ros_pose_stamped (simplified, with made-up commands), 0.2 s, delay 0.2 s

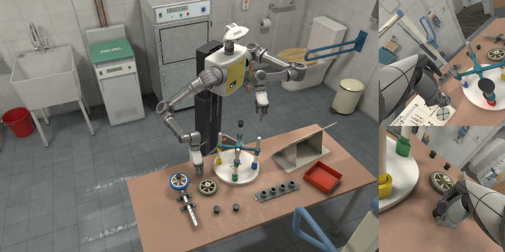R 261 -571 743, 4 -4 -100, 76 -64 5, 28, tips 14 25 134, 25 69 136, 6 70 136, -11 70 131. L 447 -228 1092, 4 -3 -100, -76 64 -5, 41, tips 12 -11 134, 16 -90 135, 7 -47 80, -11 -44 71. Base. Camera 1053 -1496 2207, -51 55 -66, 75 66 -3
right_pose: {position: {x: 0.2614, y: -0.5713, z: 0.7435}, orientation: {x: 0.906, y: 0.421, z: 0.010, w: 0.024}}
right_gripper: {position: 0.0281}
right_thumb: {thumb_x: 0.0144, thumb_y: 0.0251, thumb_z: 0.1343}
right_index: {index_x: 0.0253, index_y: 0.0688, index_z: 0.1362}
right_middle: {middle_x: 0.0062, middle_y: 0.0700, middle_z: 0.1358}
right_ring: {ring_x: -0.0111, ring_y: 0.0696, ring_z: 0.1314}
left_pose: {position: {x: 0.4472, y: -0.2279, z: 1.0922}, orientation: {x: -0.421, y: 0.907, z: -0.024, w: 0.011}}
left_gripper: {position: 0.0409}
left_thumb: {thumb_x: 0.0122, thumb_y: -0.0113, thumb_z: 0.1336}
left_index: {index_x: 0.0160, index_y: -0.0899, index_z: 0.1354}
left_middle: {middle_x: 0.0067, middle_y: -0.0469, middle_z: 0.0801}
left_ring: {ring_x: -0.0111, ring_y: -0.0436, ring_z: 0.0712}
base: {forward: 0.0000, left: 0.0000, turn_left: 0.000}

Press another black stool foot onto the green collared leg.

right_pose: {position: {x: 0.2614, y: -0.5713, z: 0.7433}, orientation: {x: 0.907, y: 0.421, z: 0.010, w: 0.024}}
right_gripper: {position: 0.0096}
right_thumb: {thumb_x: 0.0185, thumb_y: 0.0641, thumb_z: 0.1189}
right_index: {index_x: 0.0220, index_y: 0.0472, index_z: 0.1270}
right_middle: {middle_x: 0.0062, middle_y: 0.0594, middle_z: 0.1306}
right_ring: {ring_x: -0.0111, ring_y: 0.0644, ring_z: 0.1314}
left_gripper: {position: 0.0407}
left_thumb: {thumb_x: 0.0125, thumb_y: -0.0111, thumb_z: 0.1336}
left_index: {index_x: 0.0159, index_y: -0.0901, index_z: 0.1355}
left_middle: {middle_x: 0.0072, middle_y: -0.0467, middle_z: 0.0800}
left_ring: {ring_x: -0.0112, ring_y: -0.0441, ring_z: 0.0706}
